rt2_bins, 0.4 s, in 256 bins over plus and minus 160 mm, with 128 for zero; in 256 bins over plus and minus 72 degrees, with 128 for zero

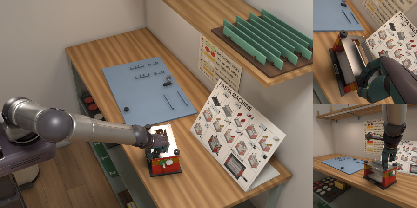R 507 -190 133, 0 0 -100, 91 41 0, 21, tips 14 27 125, 24 63 125, 7 64 126, -10 43 56, -22 42 51. Base. Camera 64 -1123 1290, 33 68 -65, 89 -45 -1

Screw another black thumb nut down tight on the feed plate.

0 128 127 128 128 128 188 164 128 124 128 128 133 128 128 133 128 128 125 132 128 126 133 128 128 128
